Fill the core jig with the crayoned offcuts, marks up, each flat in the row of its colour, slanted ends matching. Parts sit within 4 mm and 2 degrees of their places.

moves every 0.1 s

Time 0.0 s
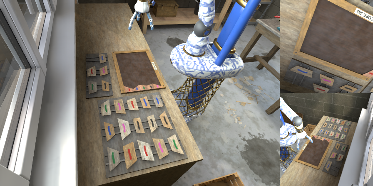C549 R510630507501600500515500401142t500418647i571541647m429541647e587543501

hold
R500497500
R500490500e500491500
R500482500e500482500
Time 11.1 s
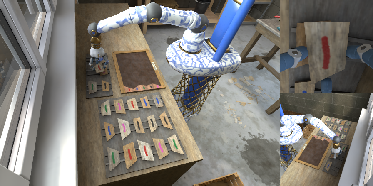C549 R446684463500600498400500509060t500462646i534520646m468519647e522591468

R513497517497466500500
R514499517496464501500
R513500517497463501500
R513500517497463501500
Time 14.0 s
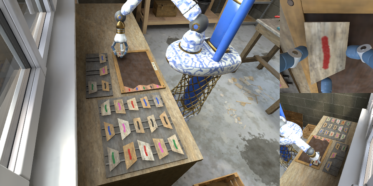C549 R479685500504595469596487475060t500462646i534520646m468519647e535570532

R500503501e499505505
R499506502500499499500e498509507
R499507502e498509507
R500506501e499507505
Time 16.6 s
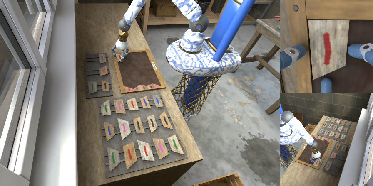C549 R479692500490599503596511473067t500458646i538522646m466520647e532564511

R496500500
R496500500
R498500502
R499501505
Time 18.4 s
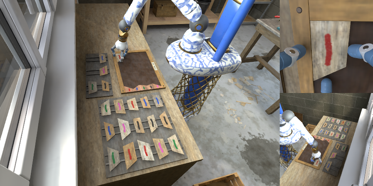C549 R478692500489599504596512473066t500458646i537522646m466520646e532563510

R500490500500500499500
R500489500499500495500
R499490500498500492500
R499491501498500492500
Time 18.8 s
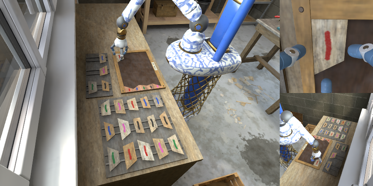C549 R478687500496600502596504473066t500458646i537522646m466520646e533563513

R499491501498500494500
R500495500499500496500
hold
hold
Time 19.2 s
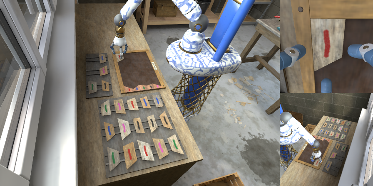C549 R478686500501600500596499473066t500458646i537522646m466520646e532564515

hold
R500499500
B500504500
B500512500
B500521500
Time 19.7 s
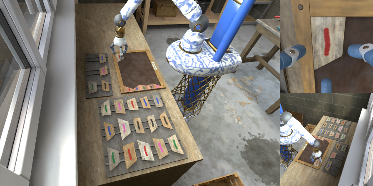C549 R478685499501600500596499473066t500458646i537522646m466520646e533564513

B500529500
B500536500
B500543500
B500549500
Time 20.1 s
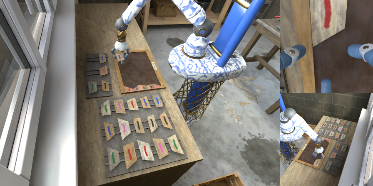C549 R482685485501600500596499473066t500458646i537522646m466520646e536564499

B501553500
B501556500
B500557500
B500558499
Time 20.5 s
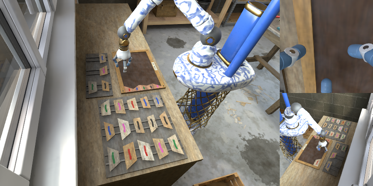C549 R487685462501600500596499473066t500458646i537522646m466520646e542564477

B500557499
B500554500
B500550500
B500545500
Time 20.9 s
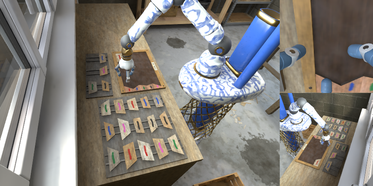C549 R493685440501600500596499473066t500458646i537522646m466520646e547564455

B501539500
B500532500
B500524500
B500516500
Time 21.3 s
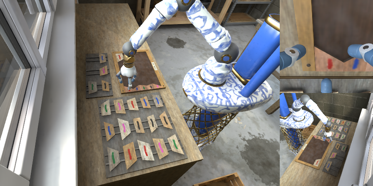C549 R496685427501600501596499473066t500458646i537522646m466520646e551564442

hold
hold
hold
hold
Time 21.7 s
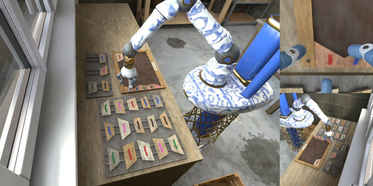C549 R496685426501600500596499473066t500458646i537522646m466520646e551564440

hold
hold
hold
R502496494
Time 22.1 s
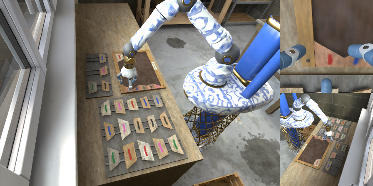C549 R497685425501600500596499473066t500458646i537522646m466520646e551564440

R504492486
R508493474
R511496464
R513498455
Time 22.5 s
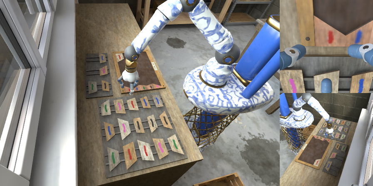C549 R499683413501600501596500473066t500458646i537522646m466520646e552561435

R515499448
R516500445
R517500444
R517500445499501500500
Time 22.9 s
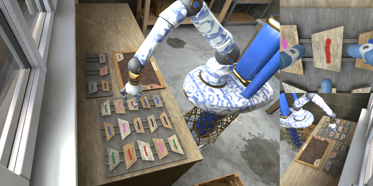C549 R505683391501600501596500473066t500458646i537522646m466520646e551560422

R517499445
R516500445
R516500445
R516500445
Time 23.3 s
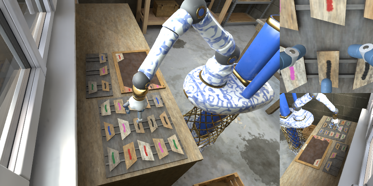C549 R511683368501600501596500472066t500458646i537522646m466520646e552561408

R517500445
R517499445
R516500444
R516502445499501500500
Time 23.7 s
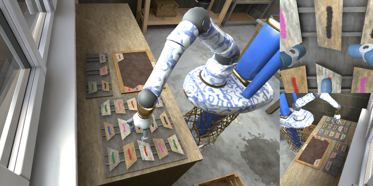C549 R516683344501600501596499472066t500458646i537522646m466520646e553566395

R516505446
R514507451
R512508459
R509507471
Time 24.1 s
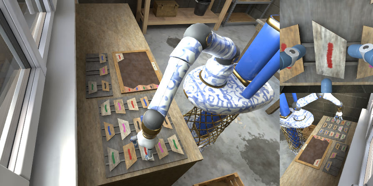C549 R521686325501600501596499472066t500458646i537522646m466520646e554573382

R506505481
R503503491
R501501497
hold
hold
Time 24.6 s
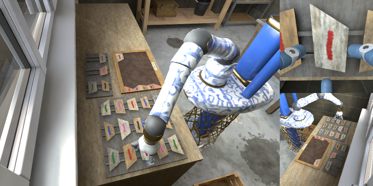C549 R522687321501600500596499472066t500458646i537522646m466520646e555576378

R501502500
R503504501
R503506501
R503506501
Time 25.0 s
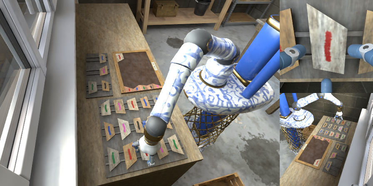C549 R523689322501600500596499472066t500458646i537522646m466520646e555576378

R502507500
R501507500
R500506500
R500504500
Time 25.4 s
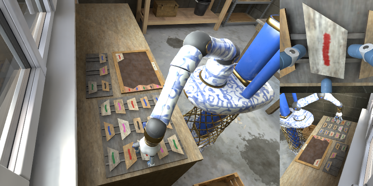C549 R524692322501600500596499472066t500458646i537522646m466520646e554578377

R500502500
hold
hold
R500500500t500504500i497498500
hold
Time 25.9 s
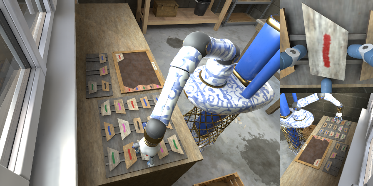C549 R524692322501600500596499472064t500460647i536521646m466520646e554578377

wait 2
Rt500502500i499498500
Ri498498500
Rt500503500i497497500
hold
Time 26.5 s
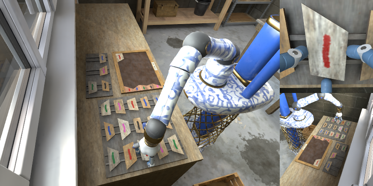C549 R524692322501600500596499472061t500463647i534520647m466520646e554578377

Ri497496500
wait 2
R500496500
R500492500
R500488500
R500486500
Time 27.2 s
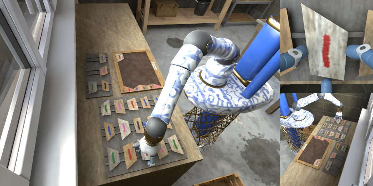C549 R524689321500600500596499472061t500462647i534520647m466520646e555577378

R500490501501500500500
hold
hold
hold
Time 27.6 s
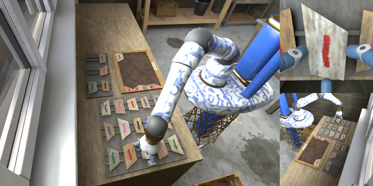C549 R524687322501600501596500472061t500462647i534520647m466520646e555575378

R498496505500504500500
R496492512500509501500e505488504
R494490523501516501500
R492490532501523501500
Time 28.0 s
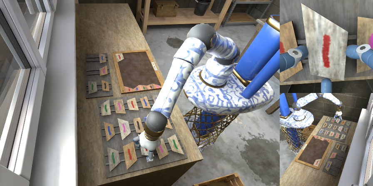C549 R522685326500600501592501460062t500462647i534520647m466520646e557571380

R489494541501530501500
R487497547502534501500
R487500549502536502500
R487500549502536502500
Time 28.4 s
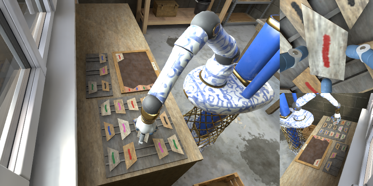C549 R518683345498600503564504423062t500462647i534520647m466520646e559564386

R487500549501536502500
R486500549501536503500
R487500549501536503500
R487499549501536503500
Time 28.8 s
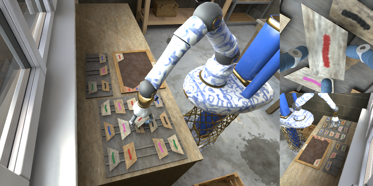C549 R514683365497600506517506402062t500462647i534520647m466520646e560559392

R487499550501536503500
R487500549501535504500
R486500549501536504500
R486500549501536504500
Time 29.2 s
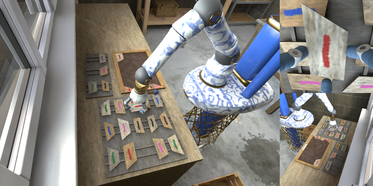C549 R509683386496599509465507407062t500462647i534520647m466520646e560557397

R487500549500536505500
R487500549500535505500
R487499549500535505500
R486500549500536505500
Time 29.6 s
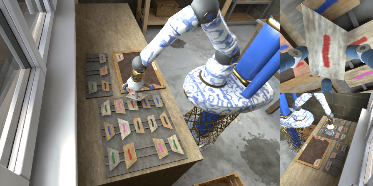C549 R504683407495599512423503437062t500462647i534520647m466520646e558557401

R487500549500536506500
R487500550500536506500e492506506
R487500549500535507500
R487501547500534507500
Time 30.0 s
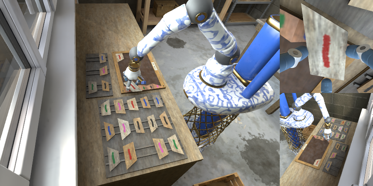C549 R500683428493599515402496483062t500462647i534520647m466520646e555559405

R488504544499531506500
R490507537499527505500
R493507527500520504500
R495505517500512503500
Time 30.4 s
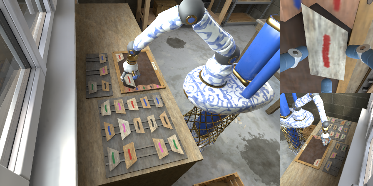C549 R496686443492598517403489522062t500462647i534520647m466520646e550563410

R498502508500506502500
R499501503
hold
hold
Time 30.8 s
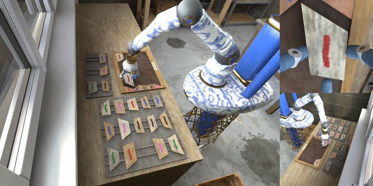C549 R495686446492598518405487528062t500462647i534520647m466520646e549564410

hold
R498502498
R496505497
R496507497499500500500
R498506498
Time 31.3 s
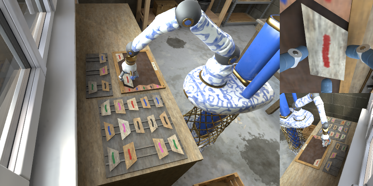C549 R494688445492598518405487528062t500462647i534520647m466520646e548566410

R500505499
R500504499
hold
hold
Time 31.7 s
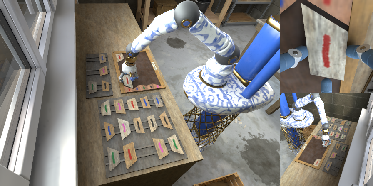C549 R494690444492598517405487528062t500462647i534520647m466520646e547567410

hold
Rt500493500i503502500m498501500
Rt500490499i504503500
Rt500489499i505503500
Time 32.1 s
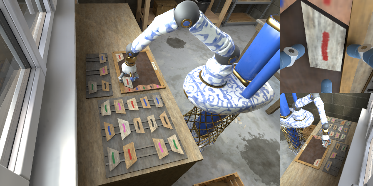C549 R494690444492598517405487528070t500455647i537521647m465521646e547567410

Rt500498500i502501500
Rt500504500
Rt500506500i499499499
Rt500504500
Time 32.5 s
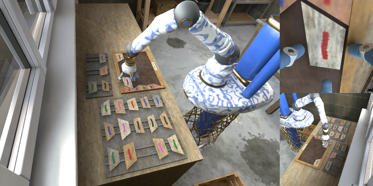C549 R494690444492598517405487528068t500457646i537521647m465521646e547567410

hold
Rt500501500
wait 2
R500502502493500499500
R500504503486499499500
R499505504482499499500
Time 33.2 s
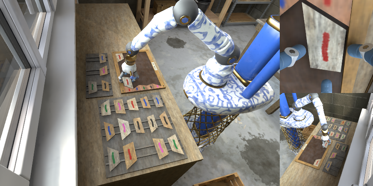C549 R494691445492599508405490528068t500458646i537521646m464521646e547566418

R498504501482499499500
R498502497488500499500
R498501496495500500500
R498500494
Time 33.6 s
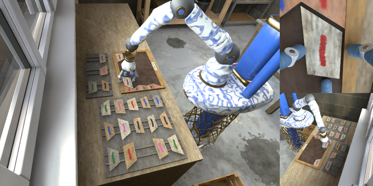C549 R493692443492599492404495529068t500458646i537521646m464521646e547567430

R499500495
R500500496
R502500496
Rm501499501
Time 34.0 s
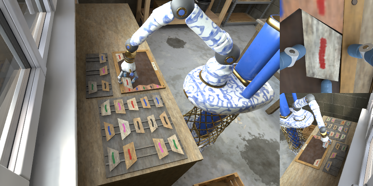C549 R493692442492599491404495529068t500458646i537521646m464521646e547567429

R500500499
R498500501
R497501503
Rm501500500
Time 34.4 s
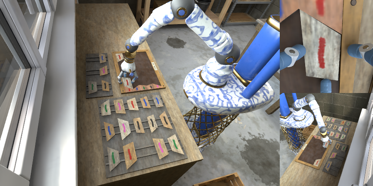C549 R493692442492599492404495529067t500458646i537521646m465519647e547567429

Rt500501500m500502500
R502500501m498504500
R504500501t500502500m497505500
Rt500502501m495505500
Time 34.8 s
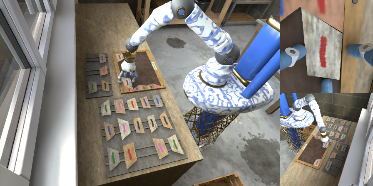C549 R493692442492599491404495529067t500459646i537521646m465522647e547567430

Rt500500501m495503500
Rt500499500m496500500
Rm498497500
Rt500498499m501494500
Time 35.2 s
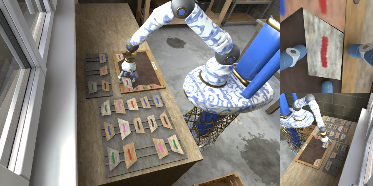C549 R494692442492599491404495529070t500459647i537521646m461523646e547566430

Rt500499500m504492501
Rm506494500
Rt500501500m507497500
R500500500m506501500
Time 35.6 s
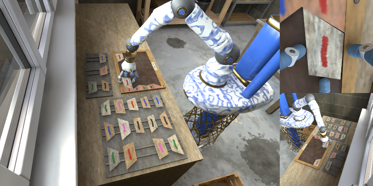C549 R494692442492599492404495529066t500458647i537521646m466517647e547566430

Rm504505500
Rm499507500
Rm496503500
Rm495500500
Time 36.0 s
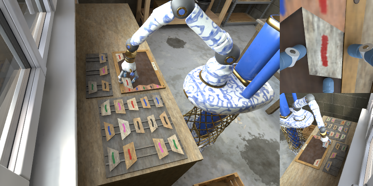C549 R494692442492599491404495529066t500459647i537521646m468522647e547566430

hold
hold
Rm498499500
Rm499499500
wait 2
R500500500501500501500
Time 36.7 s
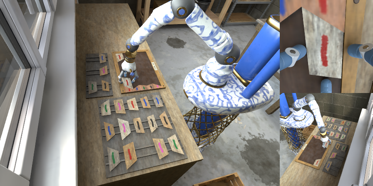C549 R494692442492599491404495529067t500459647i537521646m464520647e547566430

R499500499502500501500m500501500
R497500499502500501500
R496500498
hold
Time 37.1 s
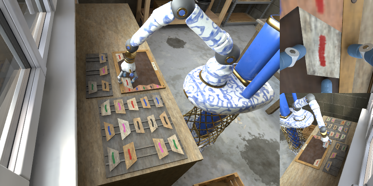C549 R492692442491599494404493529068t500458647i537521646m464521647e547566428

hold
R502500501
R504499501
R504499501
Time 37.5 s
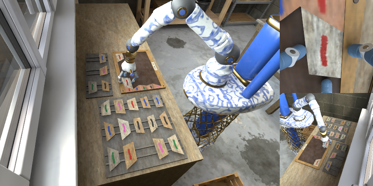C549 R493692442491599494404493529068t500459647i537521646m464521647e547566428

hold
hold
hold
R500495500
R500490499
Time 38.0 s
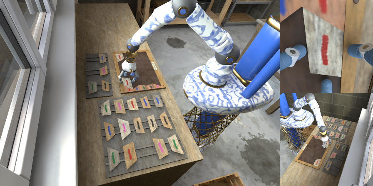C549 R494690442491599494404493529068t500459647i537521646m464521647e548565428

R501486493
R502483485500500499500
R504484472
R504487460501500499500
